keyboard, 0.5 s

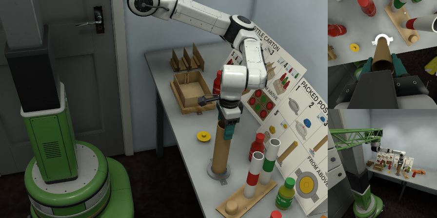R 215 927 945, 0 100 0, 21 0 -98, 53. Base. Camera 1148, 0 66 75, 100 -1 0

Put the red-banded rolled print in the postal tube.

> z19
